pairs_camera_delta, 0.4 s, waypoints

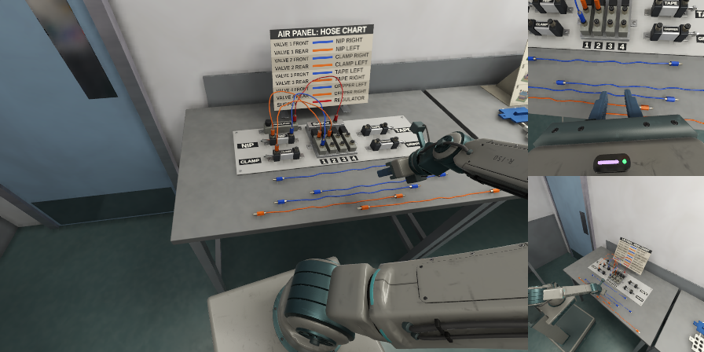R 372 -13 706, -15 16 97, 95 -23 19, 30. Base. Camera 658, 0 -64 -77

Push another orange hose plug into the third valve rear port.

position x=+54 y=+26 z=+7 rotation rx=+11.9 ry=+17.6 rz=+21.7 | base forward=+0 left=+0 turn_left=+0.0
